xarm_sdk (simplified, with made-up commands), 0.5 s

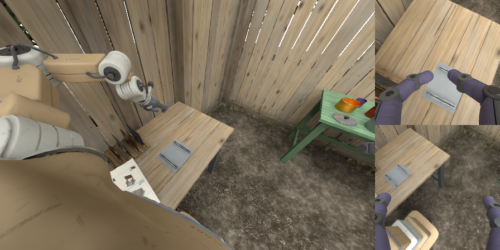R 363 -169 614, 49 47 -73, 62 -78 -8, 126, tips 0 -74 146, 0 74 147. L 397 459 362, 53 17 -83, 42 -90 9, 19, tips 0 22 145, 0 -13 145. Base. Head 36 46. Camera 80 48 771, 56 41 -72, 59 -81 0
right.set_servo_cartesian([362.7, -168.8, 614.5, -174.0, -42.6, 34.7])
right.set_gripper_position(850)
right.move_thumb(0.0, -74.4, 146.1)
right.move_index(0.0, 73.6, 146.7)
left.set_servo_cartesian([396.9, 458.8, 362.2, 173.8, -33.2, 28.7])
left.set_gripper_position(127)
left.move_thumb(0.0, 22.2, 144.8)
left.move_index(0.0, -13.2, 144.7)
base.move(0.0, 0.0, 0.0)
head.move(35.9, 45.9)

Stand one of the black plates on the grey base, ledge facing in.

right.set_servo_cartesian([362.6, -168.5, 614.5, -174.0, -42.7, 34.7])
left.set_servo_cartesian([350.0, 528.2, 289.9, 173.2, -36.2, 49.4])
left.set_gripper_position(166)
left.move_thumb(0.0, 21.0, 145.7)
left.move_index(0.0, -20.2, 146.4)
